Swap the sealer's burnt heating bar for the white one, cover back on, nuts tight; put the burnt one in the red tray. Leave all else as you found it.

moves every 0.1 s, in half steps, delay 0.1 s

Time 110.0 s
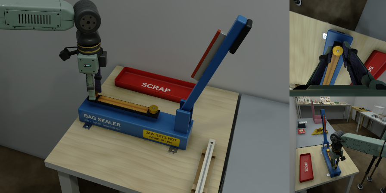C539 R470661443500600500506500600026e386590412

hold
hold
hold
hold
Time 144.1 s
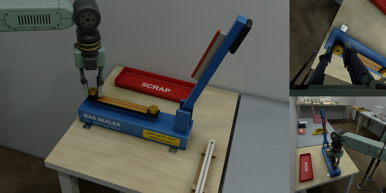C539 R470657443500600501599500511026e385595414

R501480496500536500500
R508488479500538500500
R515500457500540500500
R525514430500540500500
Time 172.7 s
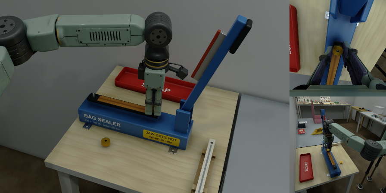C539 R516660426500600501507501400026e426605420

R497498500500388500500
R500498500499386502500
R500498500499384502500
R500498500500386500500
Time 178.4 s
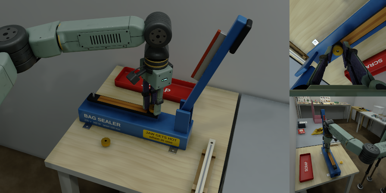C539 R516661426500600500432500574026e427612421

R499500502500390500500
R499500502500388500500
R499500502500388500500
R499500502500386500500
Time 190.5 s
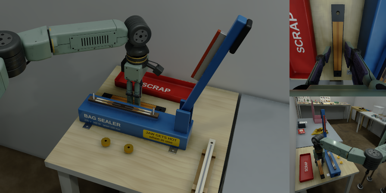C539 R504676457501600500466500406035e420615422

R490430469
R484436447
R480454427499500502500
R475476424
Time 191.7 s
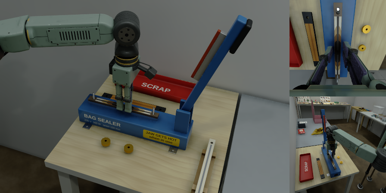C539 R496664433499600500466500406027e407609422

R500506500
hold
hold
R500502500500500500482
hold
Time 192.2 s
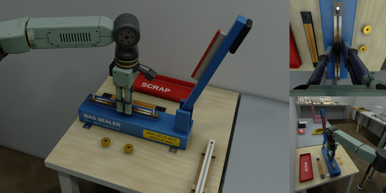C539 R496665433499600500466500406027e407609422

hold
hold
hold
hold
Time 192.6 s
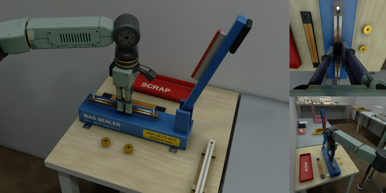C539 R496666433499600500466500406018e407610422

hold
R500490500
R500482500
R500476500
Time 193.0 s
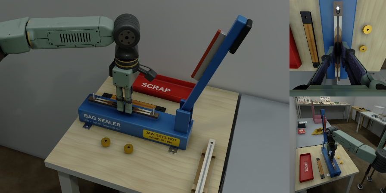C539 R496665433499600500466500406017e407609422

R500472500
R500470500
R500470500
R500472500
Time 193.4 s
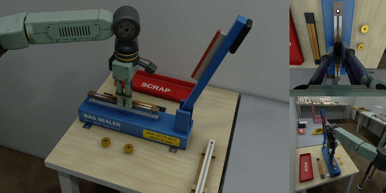C539 R496659433499600500466500406017e407606421

R503476502
R510484517504500498500
R521496537510500497500
R533506560512502496500
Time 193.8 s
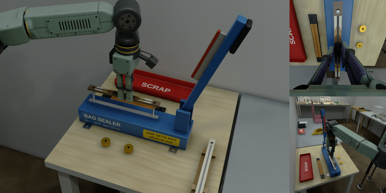C539 R498655436500600502466502406017e409604421

R546516577513502495500
R551520584515502493500
R550524586516502494500
R551524587516502494500
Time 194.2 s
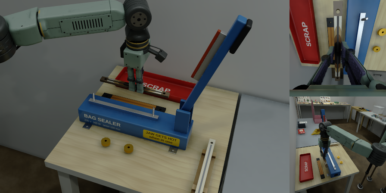C539 R507658451503599511465511407017e419606421

R551528587516502494500
R549532583517502493500
R549536581517500493500
R541540570517500493500
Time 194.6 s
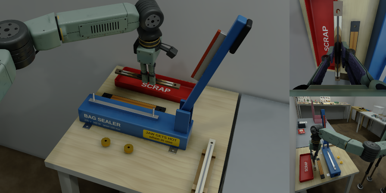C539 R517664469507597521465522409017e432611420

R531542553516502494500
R519536533513502495500
R510528517511502495500
R504514505508500496500
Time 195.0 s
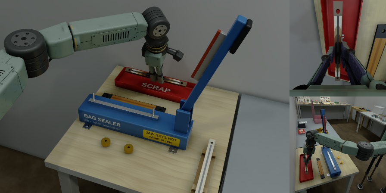C539 R523672479511595530465532412017e435615420

hold
hold
R500500500
R500502500
R500510500500502500500
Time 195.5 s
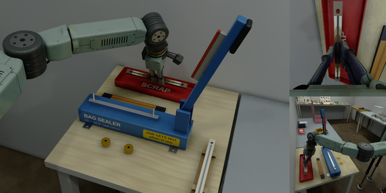C539 R523673479512594533465535413017e434615420

R500520500
R500528500
R500530500498500499500
R500524500
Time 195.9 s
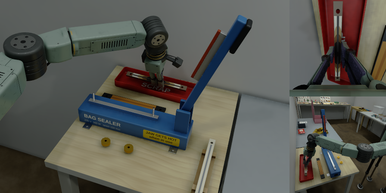C539 R523678479513594532465535413017e434618420

R499516502
R500508500
hold
hold
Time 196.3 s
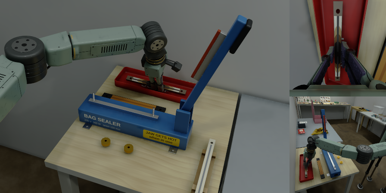C539 R523681480513594532465534413017e434619420

hold
R500498500500500500510
hold
hold
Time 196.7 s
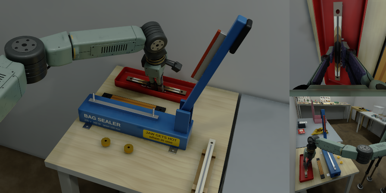C539 R523680480513594532465534413025e434619420

R498498499
hold
hold
hold
R500494497500500500508
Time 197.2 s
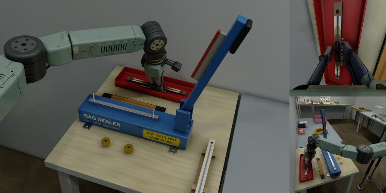C539 R523680479513594532465534413027e434619420

R498484496
R497474493
R497470490
R496468488
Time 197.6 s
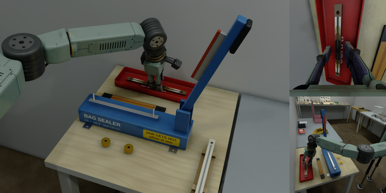C539 R523676478513594532465535413035e432616421

R495464487500498500500
R496452488497492493500
R497440483495482487500
R494432464491474481500e463478504
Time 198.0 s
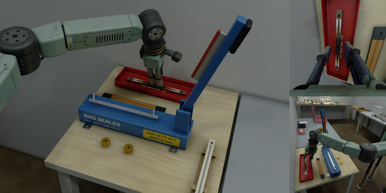C539 R522666475516594531472535410035e429611421

R491434440489472480500
R486444419488470479500
R483460402487468481500
R484478398486466485500
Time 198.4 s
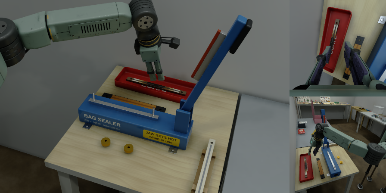C539 R519654459523593528497530405035e417607421

R483488395485466487500
R484496394484466489500
R485500392484466489500
R491502391484466491500
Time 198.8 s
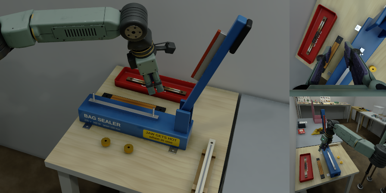C539 R516652437525593525523519405035e410605421

R498502391482466490500
R510502392482466490500e516504502
R520504392482466490500
R534502397482466490500
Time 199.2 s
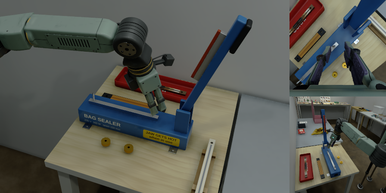C539 R517653415526594521547506412035e413604421

R543502403482468490500
R558502411481466489500
R569502419482466490500
R577506425484466491500
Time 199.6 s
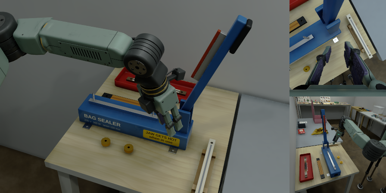C539 R528653396529594516567492427036e427603420

R577514432489466495500
R576530436494464501500
R569548443501466508500
R550564457508468513500
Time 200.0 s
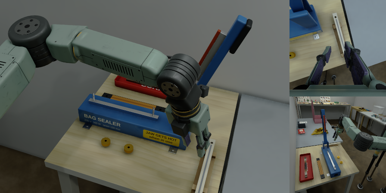C539 R544659383524595519583490446035e449603413

R531570473511470512500
R512558489509472509500
R504544498507476505500
R500526500503486502500
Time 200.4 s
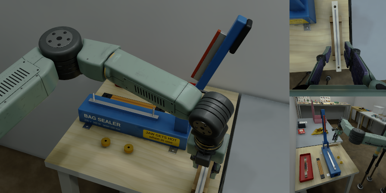C539 R548671379512595529593500464035e462606406

R500516500
R500506500
hold
R500500500
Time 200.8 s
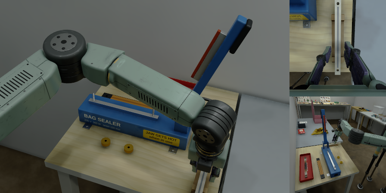C539 R548673379511595529594500466035e463607406

hold
R500502500500500500492
R500514500
R500526500
R502528501
R500522500
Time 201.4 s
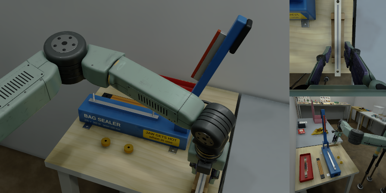C539 R548677379511595529594500466035e464609406

R500512500
R500504500500500500477
hold
hold
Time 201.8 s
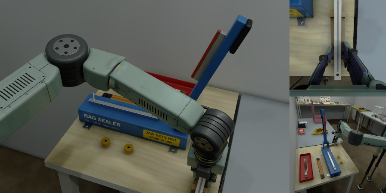C539 R548679379510595529594500466021e464610406

hold
R500492500
R497486500
R486482502500506500500
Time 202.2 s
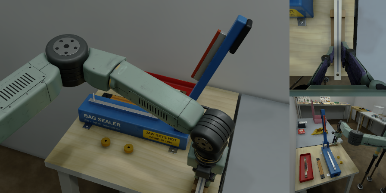C539 R548678379510595529594500466017e464609406

R471484504500514500500
R454482507500524500500
R445482508500530500500
R446482511500534500500
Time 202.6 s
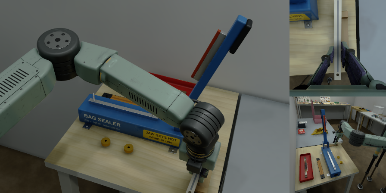C539 R541674380515595528589500454017e454606411

R450484512500534500500e432496531
R454484514499534502500e434502527
R455486515499536502500
R455486515500536500500
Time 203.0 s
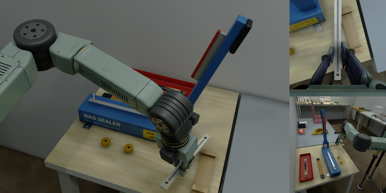C539 R531671383521595523575500433017e440605417

R454488517502536501500
R454488517500536500500
R452488520500534500500
R447486524500534500500
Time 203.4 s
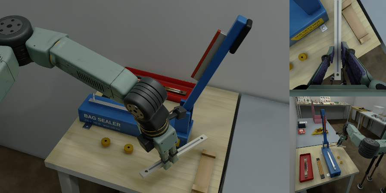C539 R521668386527595517554500416017e424606421

R443486526500534503500
R437484531499534502500
R430482537500534500500
R426480546500534500500
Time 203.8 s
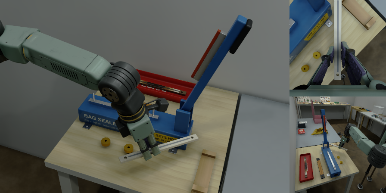C539 R508665392529595510532500405017e404608421

R426480553500534500500
R433480561500532500500
R442480569502532501500
R450482578500532503500
